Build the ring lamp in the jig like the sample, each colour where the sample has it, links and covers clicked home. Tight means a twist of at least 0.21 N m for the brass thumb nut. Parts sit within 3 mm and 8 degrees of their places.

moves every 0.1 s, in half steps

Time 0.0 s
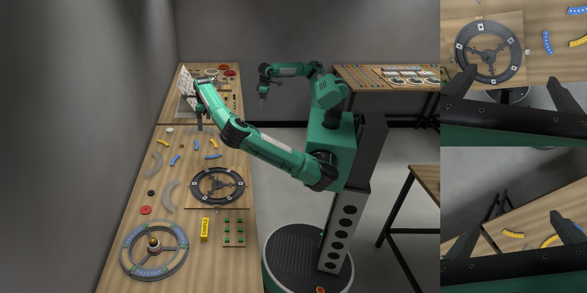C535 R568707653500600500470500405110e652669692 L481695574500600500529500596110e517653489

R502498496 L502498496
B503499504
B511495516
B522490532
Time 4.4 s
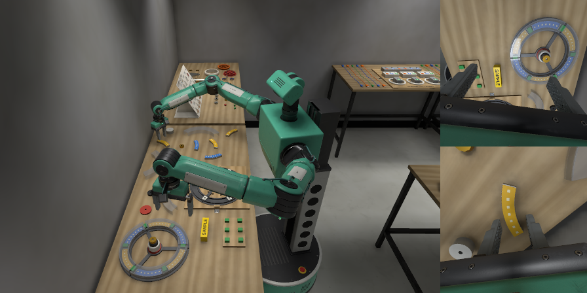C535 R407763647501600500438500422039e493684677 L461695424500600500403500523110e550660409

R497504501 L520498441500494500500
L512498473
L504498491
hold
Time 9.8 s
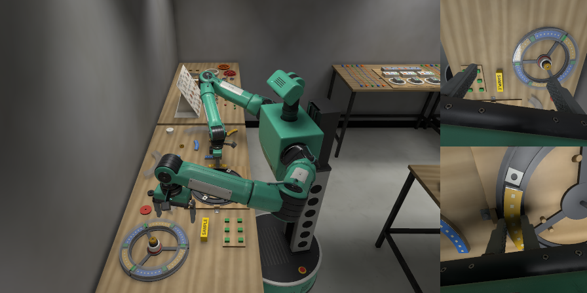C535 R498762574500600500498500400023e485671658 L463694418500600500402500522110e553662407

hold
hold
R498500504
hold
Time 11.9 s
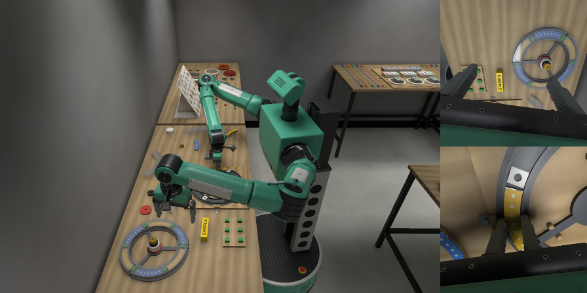C535 R497769575500600500497500400023e483675659 L463694418500600500402500522110e553662407

hold
hold
hold
R501490503
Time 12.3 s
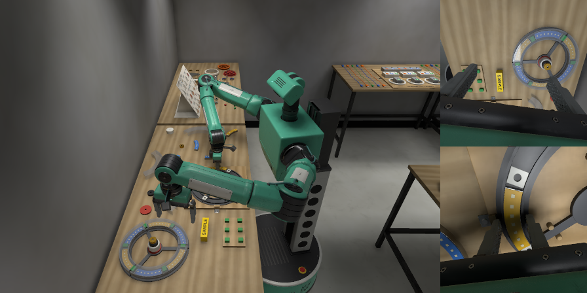C535 R497769575500600500497500400039e483676659 L463694418500600500402500522110e553662407

R501468507
R497452521499496502500
R491454553499486502500
R483468582500478500500e562494596
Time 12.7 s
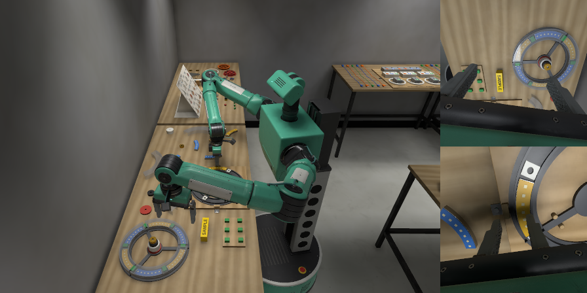C535 R496761582500600499504499400039e489672666 L463695418500600500402500522110e553662407

R479484600500472500500e574510604
R478496602502472501500e577520603
R481502597502474501500e576540594
R483506582502480501500e569554580
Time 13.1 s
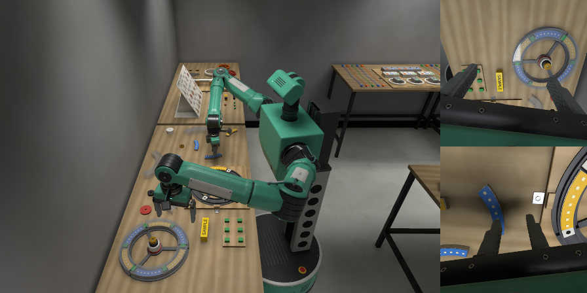C535 R492760602500600500523500403039e505676688 L463694418500600500402500522110e553662407

R487512558
R493514534
R498508514
R501502503
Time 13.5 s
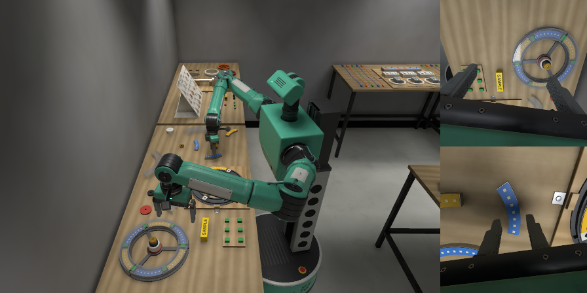C535 R490762609499600500525500403039e513683696 L463694418500600500402500522110e553662407

hold
hold
hold
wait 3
R502518501500498500500
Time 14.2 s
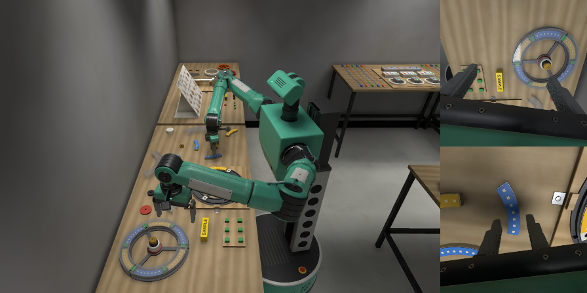C535 R491762608499600500525500403039e513683695 L463694418500600500402500522110e553662407

R502536501
R504542502 L502498501
R504538502
R504530502e492524499
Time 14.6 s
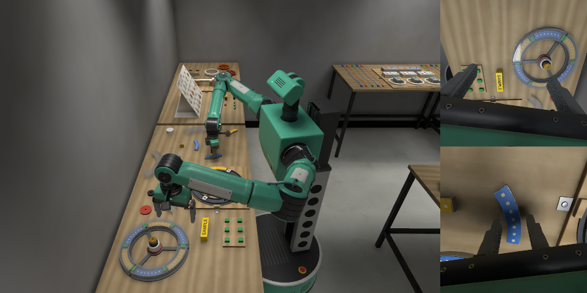C535 R491770608500600500526500403039e511686694 L463694418500600500402500522110e553662407

R501520503e497526503
R501510503e499518502
hold
hold
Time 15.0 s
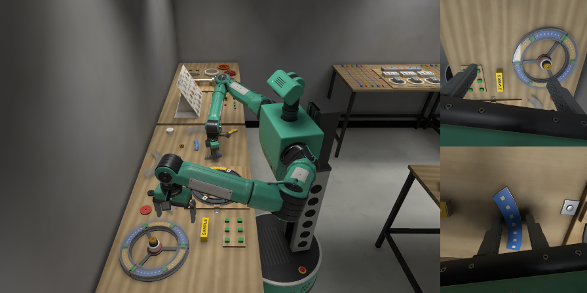C535 R491773609500600500526500403039e510690695 L463695418500600500402500522110e553662407

hold
R502498501498500499461
hold
R502498501500500500500
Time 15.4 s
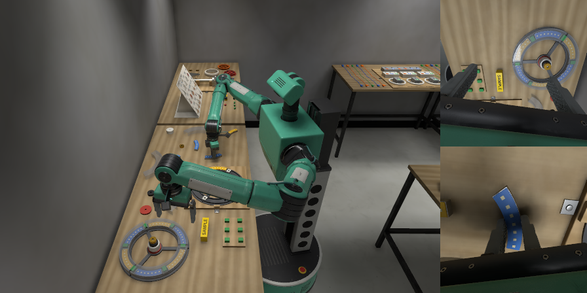C535 R491773609500600499526499403023e511690695 L463694418500600500402500522110e553662407

hold
R502494501
R502472501
R501444498
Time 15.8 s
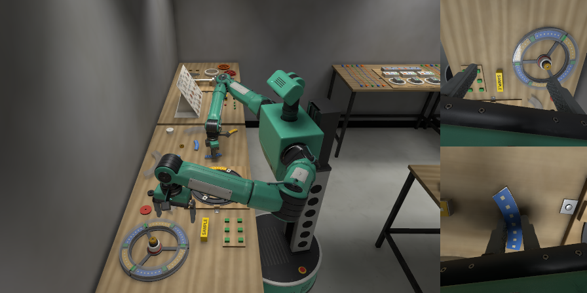C535 R491771609500600500526500403023e511689695 L463694418500600500402500522110e553662407

R501416494500502500500
R503406484e501458494
R505420454500504500500
R507444422500506500500
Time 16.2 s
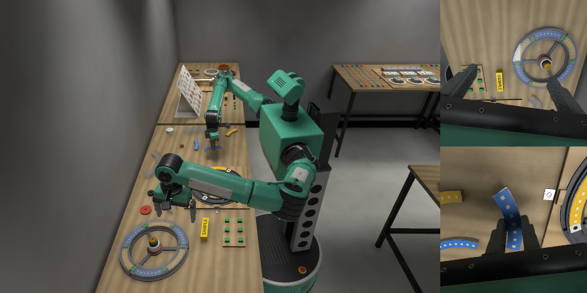C535 R491754604499600500524500403023e511681694 L463694418500600500402500522110e553662407

R509472401500508500500
R510490395500510500500e412464393
R511500393500510500500e417468386
R511500393500510500500e425476383
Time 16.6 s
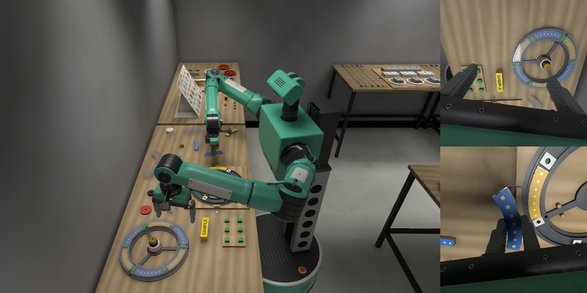C535 R492751583500600501517501402023e493673673 L463694418500600500402500522110e553662407

R514498392497508501500e436484384
R511498393497508501500e447486384
R511500393498508499500e455490381
R510500395500510500500
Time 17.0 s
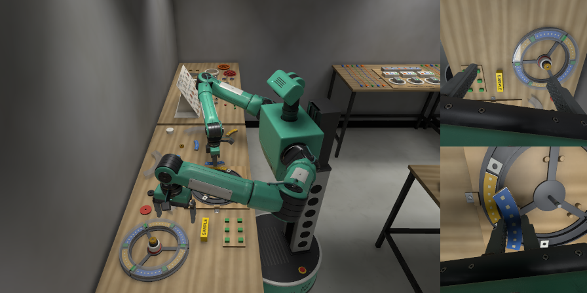C535 R494751560500600501511500401023e481670648 L463694418500600500402500522110e553662407

R510498395499510502500
R510498395497510501500
R510498395497508501500e486502390
R510498395498508499500e493500389
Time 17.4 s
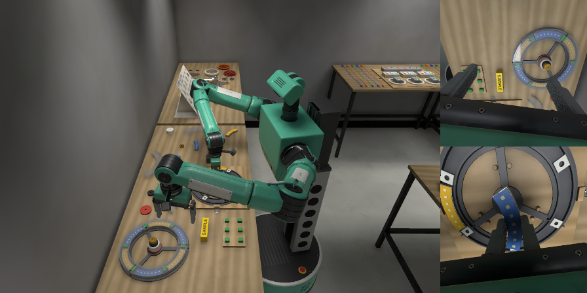C535 R495751538500600500504500400023e475669624 L463694418500600500402500522110e553662407

R511500393500508500500
R509506397499508502500
R507530416
R506550439497502501500
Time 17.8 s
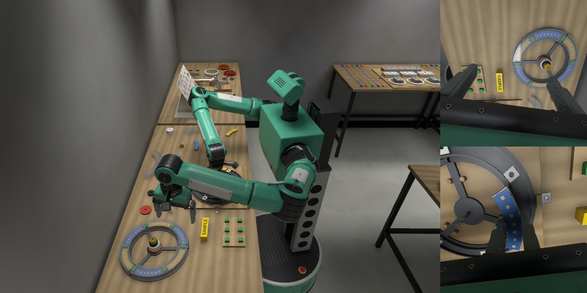C535 R497753516499600501499501400023e475672603 L463695418500600500402500522110e553662407

R503556469
R502546490
R503526503
R503508503
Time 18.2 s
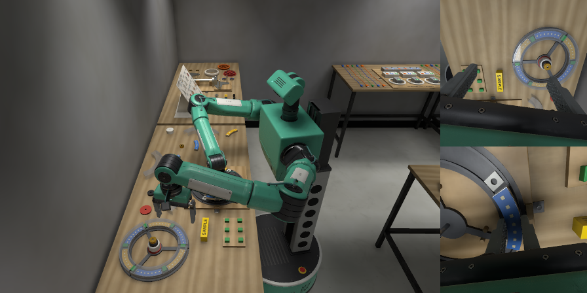C535 R497763512500600500499500400023e474678597 L463694418500600500402500522110e553662407

hold
hold
R500510504500502500500
R499520506
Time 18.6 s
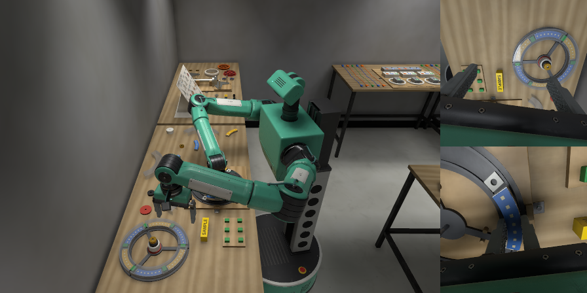C535 R497764512500600500499500400023e474678597 L463694418500600500402500522110e553662407

R499522506e500508496
R500518504
R501514503
R501510503
